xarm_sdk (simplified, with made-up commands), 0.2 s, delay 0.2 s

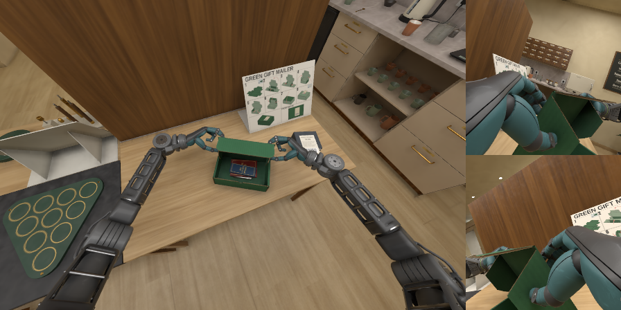R 559 -157 960, -3 92 -39, 88 21 43, 40, tips 15 19 124, 24 75 126, 7 74 125, -10 40 67. L 594 57 961, -29 -87 -39, -77 46 -44, 39, tips 15 -20 124, 24 -75 125, 7 -74 126, -10 -41 66. Base. Head 0 60. Camera 226 0 1505, 50 0 -87, 0 -100 0
right.set_servo_cartesian([558.7, -156.6, 959.8, 132.9, -54.5, 145.0])
right.set_gripper_position(353)
right.move_thumb(15.5, 19.4, 124.1)
right.move_index(23.9, 74.8, 125.5)
right.move_middle(6.6, 73.8, 125.1)
right.move_ring(-10.1, 40.4, 66.5)
left.set_servo_cartesian([593.8, 57.2, 960.8, -131.6, -53.7, -162.9])
left.set_gripper_position(349)
left.move_thumb(15.3, -19.7, 124.3)
left.move_index(23.7, -74.6, 125.4)
left.move_middle(6.5, -73.7, 125.7)
left.move_ring(-10.2, -40.6, 66.2)
base.move(0.0, 0.0, 0.0)
head.move(0.0, 60.0)

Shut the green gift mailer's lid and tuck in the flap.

right.set_servo_cartesian([531.7, -151.1, 940.4, 123.6, -38.2, 152.1])
right.set_gripper_position(341)
right.move_thumb(14.4, 20.4, 125.1)
right.move_index(23.9, 73.1, 125.5)
right.move_middle(6.6, 73.7, 125.5)
right.move_ring(-10.3, 40.4, 66.2)
left.set_servo_cartesian([568.0, 61.0, 940.9, -122.1, -37.9, -170.2])
left.set_gripper_position(342)
left.move_thumb(15.2, -20.3, 124.4)
left.move_index(23.6, -74.0, 125.3)
left.move_middle(6.5, -73.5, 125.2)
left.move_ring(-10.2, -40.8, 66.3)
base.move(-0.1, 0.0, 0.0)
head.move(-0.1, 60.0)
